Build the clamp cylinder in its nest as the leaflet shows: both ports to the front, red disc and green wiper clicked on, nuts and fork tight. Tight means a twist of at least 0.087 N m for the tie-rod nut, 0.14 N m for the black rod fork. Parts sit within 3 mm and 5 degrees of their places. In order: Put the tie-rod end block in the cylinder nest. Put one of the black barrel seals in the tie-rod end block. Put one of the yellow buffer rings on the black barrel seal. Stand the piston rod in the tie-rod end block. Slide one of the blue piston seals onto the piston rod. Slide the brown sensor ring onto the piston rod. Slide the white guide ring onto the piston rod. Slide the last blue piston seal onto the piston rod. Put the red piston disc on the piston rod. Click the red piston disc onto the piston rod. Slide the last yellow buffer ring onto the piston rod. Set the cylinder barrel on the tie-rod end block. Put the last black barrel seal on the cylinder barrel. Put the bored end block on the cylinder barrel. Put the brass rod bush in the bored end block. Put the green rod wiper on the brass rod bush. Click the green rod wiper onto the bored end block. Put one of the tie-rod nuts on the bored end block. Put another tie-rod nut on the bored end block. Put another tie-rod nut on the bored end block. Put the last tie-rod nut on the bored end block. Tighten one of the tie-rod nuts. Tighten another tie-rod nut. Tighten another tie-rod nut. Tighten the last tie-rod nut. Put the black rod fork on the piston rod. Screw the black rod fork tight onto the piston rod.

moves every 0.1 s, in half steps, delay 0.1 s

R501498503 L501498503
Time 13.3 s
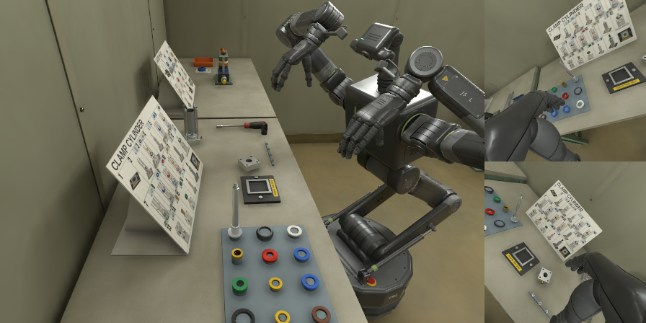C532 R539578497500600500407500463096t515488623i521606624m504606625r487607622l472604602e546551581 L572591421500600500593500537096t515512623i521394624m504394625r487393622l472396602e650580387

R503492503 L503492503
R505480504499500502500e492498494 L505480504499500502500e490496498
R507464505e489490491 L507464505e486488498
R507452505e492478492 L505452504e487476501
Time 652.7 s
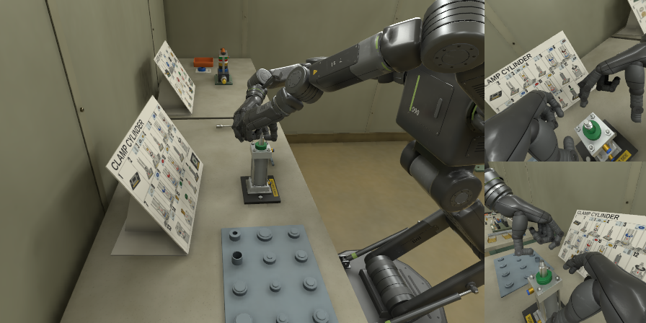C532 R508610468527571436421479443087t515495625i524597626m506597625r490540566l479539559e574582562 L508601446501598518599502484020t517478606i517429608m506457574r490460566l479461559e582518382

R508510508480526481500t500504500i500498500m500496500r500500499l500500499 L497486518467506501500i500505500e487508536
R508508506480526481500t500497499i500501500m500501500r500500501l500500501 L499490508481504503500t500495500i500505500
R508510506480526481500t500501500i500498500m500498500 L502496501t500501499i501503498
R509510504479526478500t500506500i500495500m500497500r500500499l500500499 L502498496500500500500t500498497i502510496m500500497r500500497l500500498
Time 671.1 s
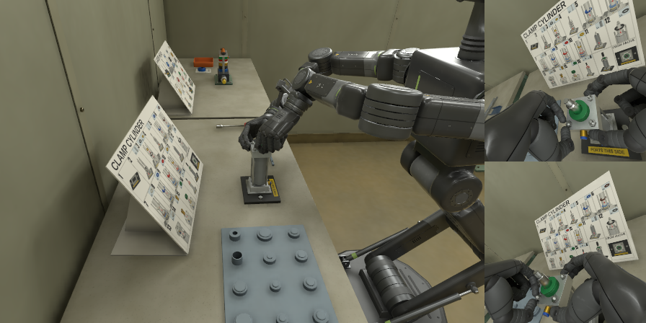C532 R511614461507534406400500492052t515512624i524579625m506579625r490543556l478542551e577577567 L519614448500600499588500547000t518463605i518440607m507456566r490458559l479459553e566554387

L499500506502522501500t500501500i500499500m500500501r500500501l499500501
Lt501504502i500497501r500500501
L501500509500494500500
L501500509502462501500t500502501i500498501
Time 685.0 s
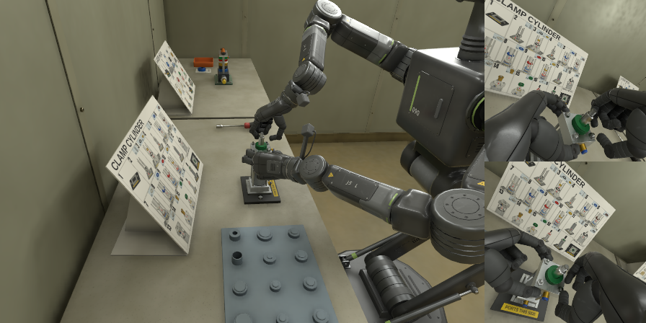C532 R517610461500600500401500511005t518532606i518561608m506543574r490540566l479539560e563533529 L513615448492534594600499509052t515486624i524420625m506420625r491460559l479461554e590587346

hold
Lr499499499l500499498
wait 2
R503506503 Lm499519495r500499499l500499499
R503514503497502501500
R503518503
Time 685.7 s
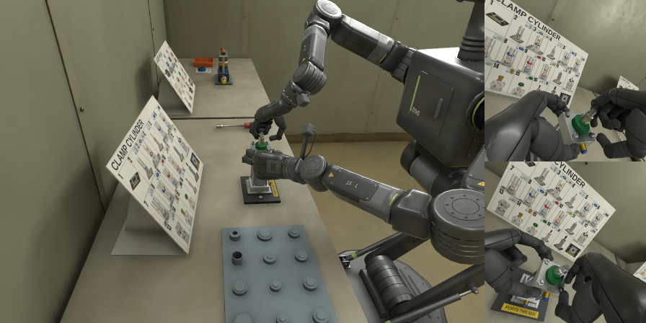C532 R517611461500600500401500511005t518532606i518561608m506543574r490540566l479539560e563533529 L513615448492534594600499509052t515486624i524420625m506419625r490458557l478459551e590587346

R503516503
hold
R502502501
hold
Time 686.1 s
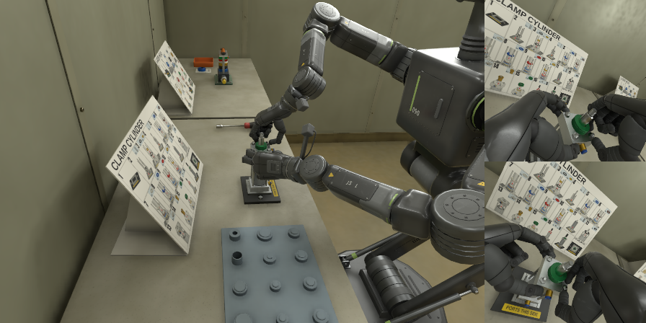C532 R517614461500600499401500512005t518532606i518561607m506543574r490540566l479539560e562535529 L513615448492534594600499509052t515486624i524420625m506419625r490458556l478458551e590587346

hold
R504502502501498498500t500502500i500498501
Rt500505500i501496500
R504502502500502500500
R504502502500512500500t500502500i501496500
R504502502500534500500t500497500i500496501
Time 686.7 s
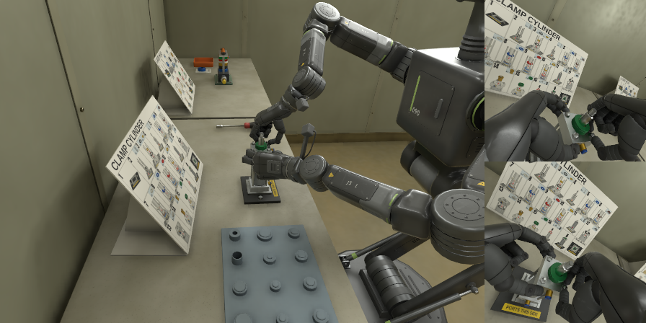C532 R517614461500600499401500512000t517535606i519558607m506543574r490540566l479539560e562535529 L513615448492534594600499509052t515486624i524420625m506419625r490458556l478458551e590587346

R504502502501556498500t501501498i500498499r500500499l500500499e490500446
R504502500501568498500t501503498i500498499m500500498r500500498l500500498e486514442
R506502501501570498500t501506498i500497498m500500497r500500497e483528443
R506502502500570500500i500496498r500500497l501501498
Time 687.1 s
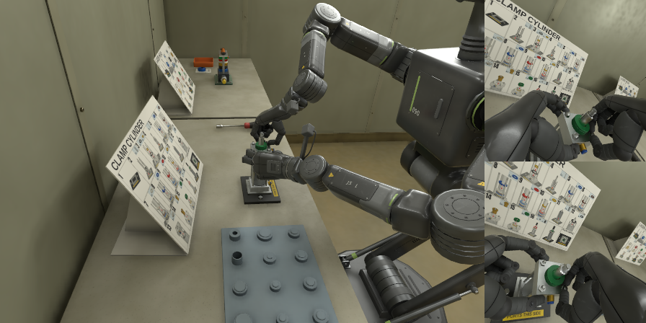C532 R517614461500600499410500543001t518534605i519557607m506543574r490540566l478539559e561536521 L513615448492534594600499509052t515486624i524420625m506419625r490458556l478458551e590587346

R506502502500572500500t501506498i501495498m500500497l501501498
R504502500501572498500i501494498m500500497r500501498l501501498
R504502500501566498500t501505498i501496498m500500498l500500499
R504502500501544498500t501502499i500499499m500500501r500500501
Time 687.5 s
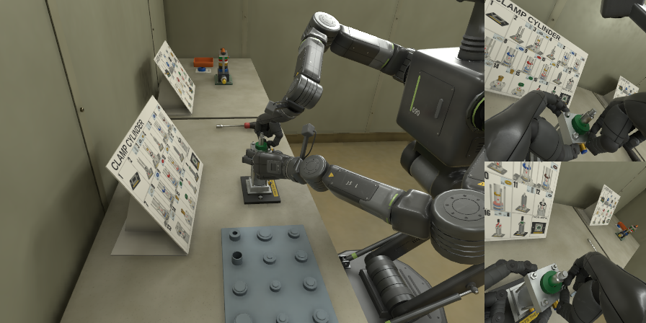C532 R517614461500600499441500581000t517535606i519556607m506543570r490540563l479540557e558541511 L513615448492534594600500509052t515486624i524420625m506419625r490458556l478458551e590587346

R504502502500520500500t501499500i500501500m500500502l500499501
Rt500498501
R503502503500494500500t500497501i499502500l500500501
R501500503500462500500
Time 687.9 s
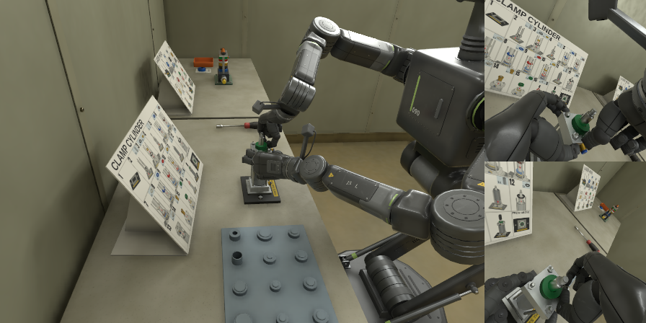C532 R517614460500600500458500591000t517535605i519557607m506543571r490540563l479539557e558543507 L513615448492534594600499509052t515486624i524420625m506419625r490458556l478458551e590587346

R501500503500428500500t500498500e507476551
R500500504500408500500
R502500505500404500500t500498500
R501500503500402500500e512490583
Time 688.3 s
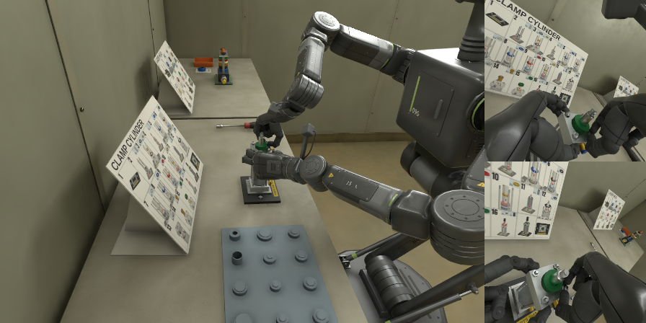C532 R517614461500600500426500567003t517533605i518559606m506543571r490540564l478539557e559540515 L513615448492534594600500509052t515486624i524420625m506419625r490458556l478458551e590587346

R501500503500406500500t501502501i500500502m500500503r500500502l500500502
R502500501500438500500t500504501i500497502
R502500501498474499500r500500502
R503502499498498499500t500504500i500496501
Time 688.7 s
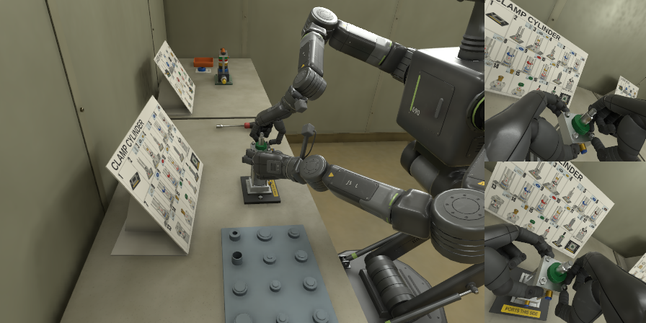C532 R517614461500600500401500514002t518534606i518558607m507543573r490540565l478539559e561539530 L513615448492534594600500509052t515486624i523420625m506419625r490458556l478458551e590587346

R502502501498512499500t500499500i500500501
R504502500500534500500t501503498i501497498m500500499r500500499l501500499e494494463
R504504500501556498500m500500498r500500498
R504502500501568498500t501504498i501496498m500500497l501500498
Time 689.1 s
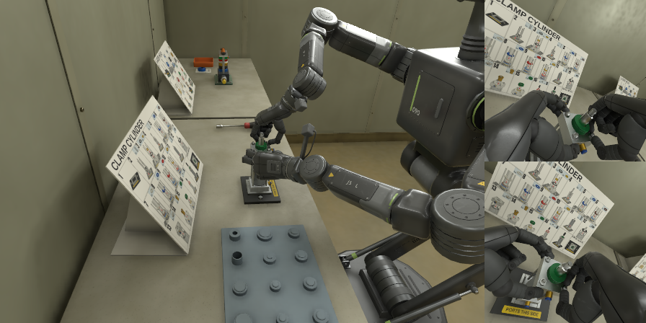C532 R517614461500600499402500521000t517535606i519557608m507543574r490540566l478539559e561538528 L513615448492534594600500509052t515486624i523420625m506419625r490458556l478458551e590587346

R504502500500572500500t501505498r500501498l500500498
R504502502500572500500i500495498m500500498r500501498l500500498e490514437
R506502502501574498500t502506498i501494498m500500498r500501498
R504502502501572498500i501493497r500500498l500500498
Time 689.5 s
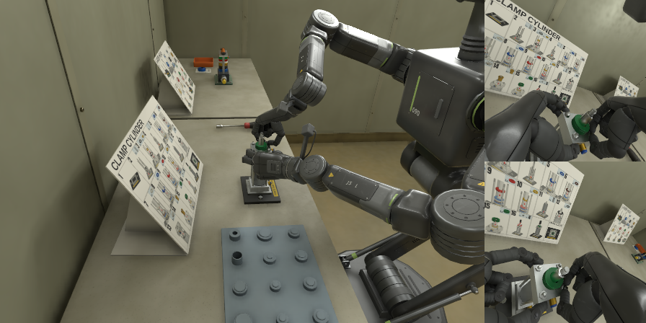C532 R517614461499600499422500563000t516535606i519557607m507543571r490541563l479540557e559540517 L513615448492534594600499509052t515486624i523420625m506419625r490458556l478458551e590587346

R504502500500566500500t502505498i501495498l500500499
R504502500500546500500t501502499i500499499r500500501l500500501e499512467
Rt500499500i500501500m500500501l500500501
Rt500498500i500502500
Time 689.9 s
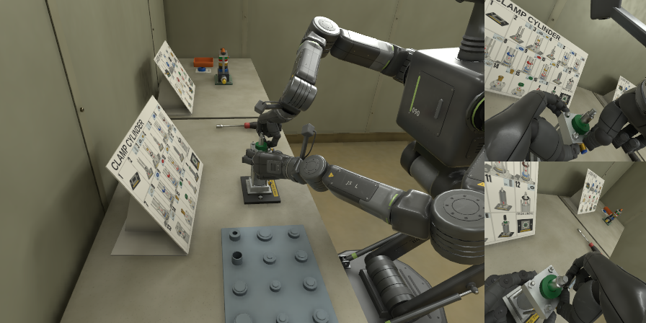C532 R517614460499600500456500590000t517535605i519556607m507543569r490541562l478540556e558543508 L513615448492534594600499509052t515486624i523420625m506419625r490458556l478458551e590587346

R504502502500494500500t500497501i499502500
R503500503500464500500
R501500503500430500500i499502501
R500500504500410500500t499498500i499502501e508478569
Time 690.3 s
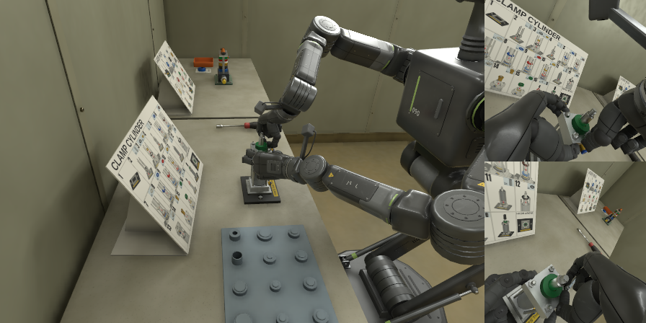C532 R517614460500600500449500586002t517533605i519558606m507543570r490541563l478540557e558542509 L513615448492534594600499509052t515486624i524420625m506419625r490458556l478458551e590587346

R501500503500404500500t499498500
R501500503500402500500i499502501
R501500503500406500500t500501500i500502501e515496582
R503500503498438499500
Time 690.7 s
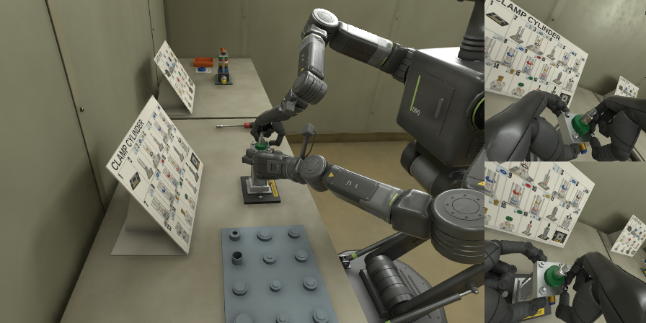C532 R517614461500600500408500538005t516531605i518559606m507543570r490541563l478540557e560539523 L513615448492534594600500509052t515486624i523420625m506419625r490458556l478458551e590587346

hold
Ri500501501
R501500498500500500500
Ri500500501
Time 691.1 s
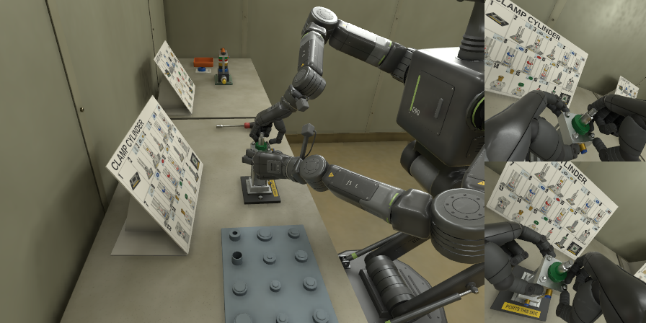C532 R517614461500600500401500511004t516533605i519560607m507543570r490541563l478540557e561538531 L513615448492534594600499509052t515486624i523420625m506419625r490458556l478458551e590587346

R502500501i499500502
R502488505 Lt502464490i499519496r500499500
R502464510i500500502
R498448514500494500500i500501500m500500501l500500501
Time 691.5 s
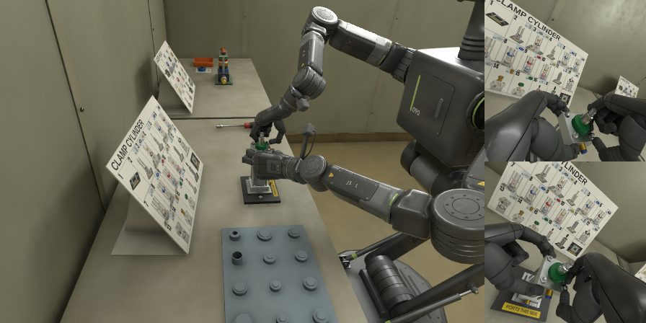C532 R517613461500600500401500511004t516533605i518560608m507543570r490541563l478540557e561538531 L513615448492534594600499509052t515486624i524420625m506419625r490458556l478458551e590587346

R496448516500482500500t501500501m500500502r500500502l500500502
R493464512500470500500i500501499m500500503
R491478507498464499500e514496534
R490490502498462499500r500499501l501500501
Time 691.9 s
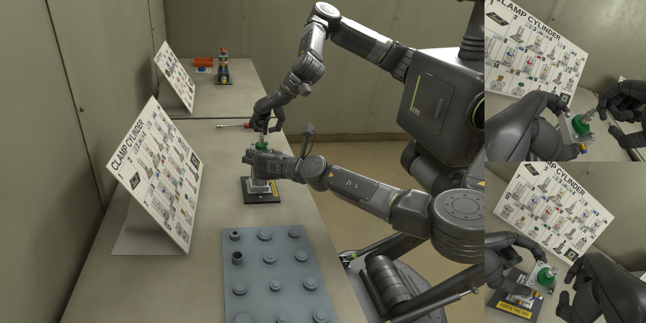C532 R516604463500600500400500500004t517533606i518561608m507543572r490541564l478539558e564535537 L513615448492534594600499509052t515486624i524420625m506419625r490457556l478458551e590587346

R492494499499460502500m500500501r500499501
R493496497499460502500
R492496499500460500500
R493498497500462500500
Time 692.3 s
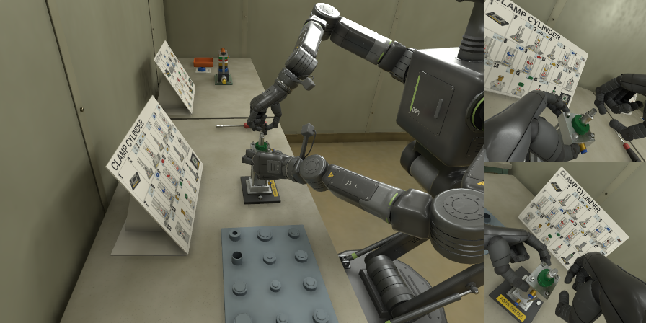C532 R514603463500600500404500472004t517533606i518561608m507543574r490540566l479539559e566537542 L513615448492534594600499509052t515486624i524420625m506419625r490457556l478458551e590587346

R493498497500460500500
R493498497497460501500
R492498499497460501500
R493496497500460500500e498516506
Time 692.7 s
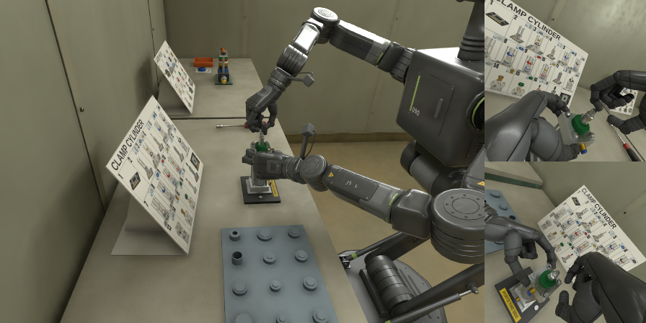C532 R512603462500600500415500447004t517533606i518561608m507543574r490540566l479539559e566540546 L513615448492534594600499509052t515486624i524420625m506419625r490457556l478458551e590587346

R493496497500460500500e495520502
R492498494500460500500e492526499
R493498497500460500500e492528499
R493500497500460500500
